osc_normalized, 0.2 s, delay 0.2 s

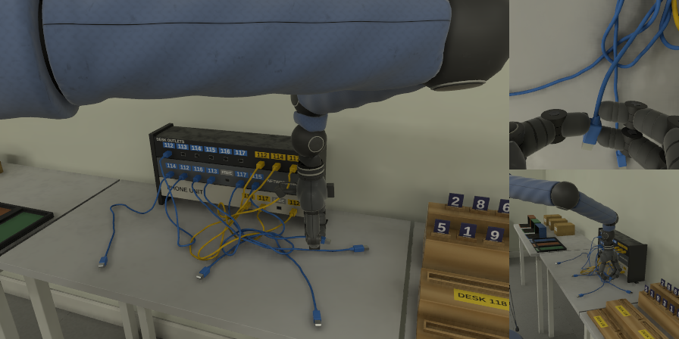R 671 -540 59, 4 -6 -100, 99 15 3, 6, tips 0 -15 157, 15 13 159, -15 13 160. Base. Camera -197 -680 624, 87 29 -39, 30 -95 -4

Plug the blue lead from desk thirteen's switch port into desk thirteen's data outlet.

[-0.090, 0.116, 0.231, -0.009, -0.004, 0.164, 1.00, 0.000, 0.027, -0.017, 0.000, -0.019, -0.014, 0.000, -0.025, -0.014, 0.000, 0.000, 0.000]
